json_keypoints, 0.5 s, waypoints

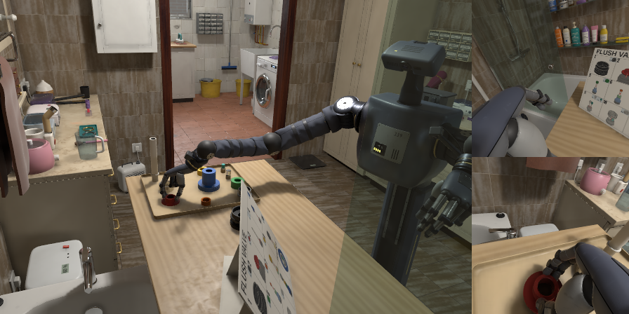R 738 -465 29, 33 20 -92, 53 -85 0, 32, tips 15 22 124, 24 70 125, 6 69 125, -10 40 61, -21 40 55. L 529 341 293, 40 -26 -88, -83 -51 -23, 92, tips 15 7 124, 23 -100 126, 6 -100 125, -10 -40 66, -21 -40 60. Base. Camera 1275 635 727, -55 -73 -40, -81 59 4
{"right": {"points": [698.8, -489.0, 139.6, 724.0, -442.5, 28.7, 751.7, -486.7, 28.8], "thumb": [14.9, 22.3, 124.0], "index": [24.2, 69.9, 125.2], "middle": [6.2, 69.0, 125.0], "ring": [-9.8, 39.8, 61.3], "little": [-20.7, 39.9, 54.9]}, "left": {"points": [481.2, 372.7, 398.0, 482.9, 313.0, 279.8, 575.9, 369.5, 305.6], "thumb": [14.9, 6.6, 124.3], "index": [23.5, -100.1, 125.6], "middle": [5.8, -100.2, 125.3], "ring": [-9.8, -40.2, 65.9], "little": [-21.0, -39.5, 59.5]}, "base": [0.0, 0.0, 0.000]}

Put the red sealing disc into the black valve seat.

{"right": {"points": [677.6, -450.4, 187.9, 704.4, -408.9, 77.1, 725.7, -438.4, 77.1], "thumb": [16.3, 41.5, 119.2], "index": [22.7, 58.3, 122.4], "middle": [6.0, 59.3, 122.0], "ring": [-9.7, 40.8, 57.6], "little": [-20.8, 39.9, 52.4]}, "left": {"points": [481.4, 372.7, 397.9, 483.0, 312.9, 279.7, 576.3, 369.7, 305.6], "thumb": [14.9, 6.9, 124.4], "index": [23.2, -100.6, 125.6], "middle": [5.7, -100.3, 125.3], "ring": [-9.8, -40.1, 65.8], "little": [-21.2, -39.6, 59.3]}}
